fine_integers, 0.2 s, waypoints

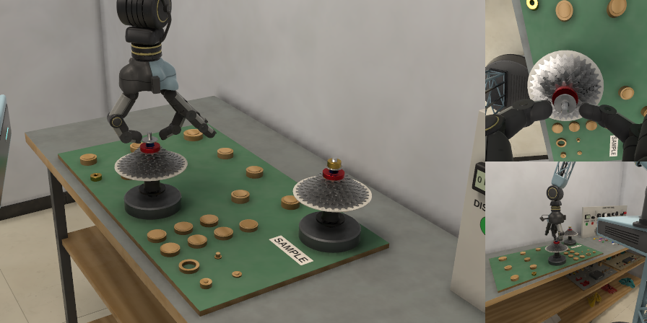R 434 363 173, 0 0 -100, 99 15 0, 36, tips 0 -31 158, 30 124 158, 0 28 160, -30 121 160. Camera 300 -976 740, 22 88 -42, 97 -24 1
43397,36260,17320,-20452,-23809,32,3626,0,-3110,15786,3034,12397,15772,0,2846,16033,-3034,12090,16035

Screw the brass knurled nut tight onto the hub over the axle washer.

43451,36152,17500,-20452,-23809,33,3593,0,-3073,15806,3034,12424,15808,0,2887,16022,-3034,12390,15735
